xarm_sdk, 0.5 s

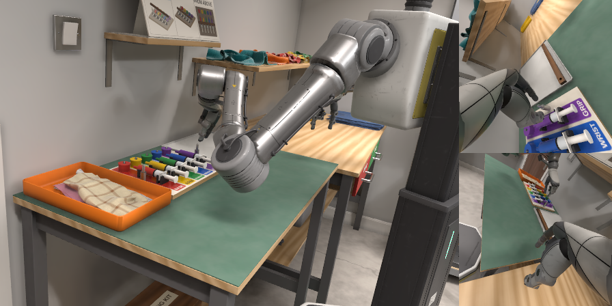R 408 -223 130, 0 0 -100, 34 94 0, 47, tips 12 8 134, 16 94 136, 7 47 81, -11 43 71. L 524 283 109, 25 12 -96, -51 86 -3, 15, tips 15 -29 134, 17 -73 136, 7 -47 80, -11 -43 71. Base. Camera -400 1083 434, 68 -68 -29, -68 -73 11
right.set_servo_cartesian([407.9, -222.6, 129.8, 180.0, -0.3, 160.3])
right.set_gripper_position(382)
right.move_thumb(11.5, 7.6, 134.2)
right.move_index(16.3, 93.8, 135.7)
right.move_middle(7.0, 46.9, 80.5)
right.move_ring(-10.6, 43.4, 71.2)
left.set_servo_cartesian([523.5, 283.5, 108.9, -178.4, 16.2, -149.0])
left.set_gripper_position(122)
left.move_thumb(15.0, -28.5, 134.0)
left.move_index(16.7, -72.6, 135.7)
left.move_middle(6.6, -46.6, 79.8)
left.move_ring(-10.5, -43.4, 71.3)
base.move(0.0, 0.0, 0.0)

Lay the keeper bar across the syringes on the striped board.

right.set_servo_cartesian([408.0, -222.5, 129.8, 180.0, -0.3, 160.3])
right.move_thumb(11.7, 7.5, 134.2)
right.move_index(16.3, 93.1, 135.7)
right.move_middle(6.6, 46.9, 80.3)
right.move_ring(-10.6, 43.1, 71.5)
left.set_servo_cartesian([522.4, 279.4, 112.0, -178.3, 16.1, -147.7])
left.set_gripper_position(121)
left.move_thumb(15.4, -28.2, 133.1)
left.move_index(16.6, -71.8, 135.4)
left.move_middle(6.5, -46.7, 80.1)
left.move_ring(-10.8, -43.3, 70.7)
base.move(0.0, -0.1, 0.0)
